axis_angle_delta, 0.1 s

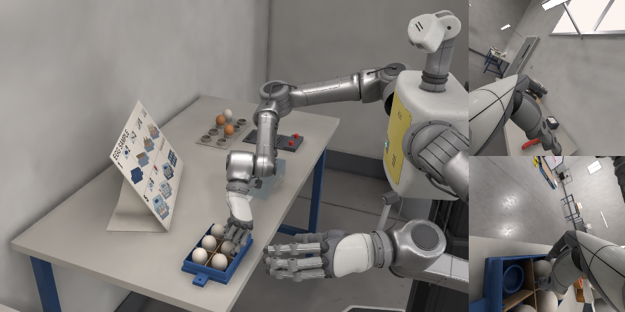R 571 197 49, 38 23 -90, -47 88 3, 22, tips 14 24 134, 16 76 136, 7 49 67, -11 47 60. L 430 578 373, 89 -37 -26, -44 -86 -27, 104, tips 9 10 133, 25 -112 135, 7 -113 135, -11 -113 131. Base. Camera 460 1280 936, 8 -87 -48, -100 -10 1

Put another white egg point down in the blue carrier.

right position: 0.0 0.0 -0.1; gripper: 2.3; thumb: 0.0 -0.1 0.0; index: 0.0 0.1 0.0; middle: 0.0 -0.1 0.0; ring: 0.0 -0.1 0.0
left position: 0.0 0.0 0.0; middle: 0.0 0.0 0.0
base: 0.0 0.0 0.0
